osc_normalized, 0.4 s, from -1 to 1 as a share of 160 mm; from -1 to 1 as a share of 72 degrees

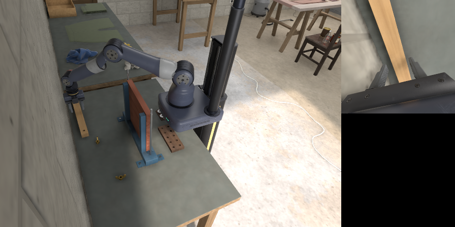R 609 -301 816, 0 0 -100, -100 -4 0, 56. Base. Camera 594 901 1789, -35 -66 -67, -91 41 7

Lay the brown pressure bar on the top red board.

[-0.001, 0.002, -0.013, 0.000, 0.000, 0.000, -0.01, 0.000, 0.000, 0.000]
